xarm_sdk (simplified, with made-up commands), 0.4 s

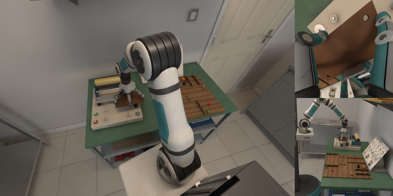R 569 15 148, 0 -1 -100, 97 -23 0, 113, tips 0 -68 146, 100 -33 139, 36 51 147, -36 51 147, -103 -34 137. Base. Camera 11 152 819, 57 -29 -77, -45 -89 0
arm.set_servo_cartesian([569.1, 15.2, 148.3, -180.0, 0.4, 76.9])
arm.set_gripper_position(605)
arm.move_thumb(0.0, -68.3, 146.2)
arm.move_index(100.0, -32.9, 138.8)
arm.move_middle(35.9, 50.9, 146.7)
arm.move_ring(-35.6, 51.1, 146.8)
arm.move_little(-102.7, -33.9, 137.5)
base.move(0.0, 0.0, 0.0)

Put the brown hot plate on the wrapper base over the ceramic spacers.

arm.set_servo_cartesian([556.4, 107.0, 139.3, -179.6, -0.1, 76.4])
arm.set_gripper_position(523)
arm.move_thumb(0.0, -35.4, 141.7)
arm.move_index(94.3, -30.7, 142.2)
arm.move_middle(33.9, 23.9, 142.7)
arm.move_ring(-33.6, 23.1, 142.8)
arm.move_little(-96.8, -31.8, 141.3)
